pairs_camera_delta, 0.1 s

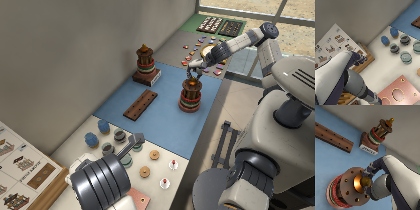R 198 -145 905, 2 67 74, -72 -51 48, 15, tips 8 31 124, 25 61 126, 7 62 125, -10 42 57, -22 41 52. L -157 199 451, 3 67 74, 80 43 -42, 96, tips 15 12 123, 21 -106 124, 4 -106 125, -13 -107 122, -28 -104 102. Base. Camera 792, -3 -67 -74

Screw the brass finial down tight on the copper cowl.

R: position x=+0 y=+0 z=+0 rotation rx=+0.1 ry=-1.5 rz=-1.5 grip=-15 thumb thumb_x=+16 thumb_y=+26 thumb_z=-10 index index_x=-4 index_y=-14 index_z=-6 middle middle_x=-1 middle_y=-11 middle_z=-5 ring ring_x=-1 ring_y=+0 ring_z=+0 little little_x=+0 little_y=+1 little_z=-1 | L: position x=+0 y=+0 z=+0 | base forward=+0 left=+0 turn_left=+0.0
